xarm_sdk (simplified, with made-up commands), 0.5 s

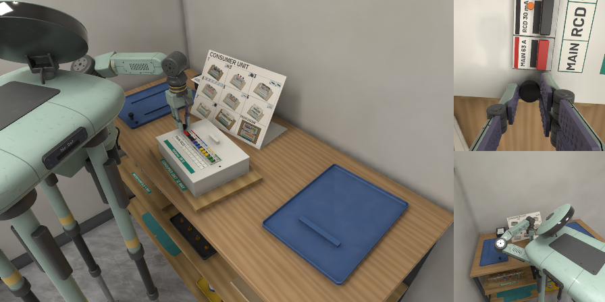R 525 -142 120, 0 0 -100, -85 53 0, 24. Base. Camera -383 -712 829, 71 31 -63, 37 -93 -4
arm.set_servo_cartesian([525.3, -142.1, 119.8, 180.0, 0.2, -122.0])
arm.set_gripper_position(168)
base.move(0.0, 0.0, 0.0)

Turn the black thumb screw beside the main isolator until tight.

arm.set_servo_cartesian([525.3, -142.1, 119.8, 179.9, 0.1, -183.4])
arm.set_gripper_position(108)
base.move(0.0, -0.1, 0.0)
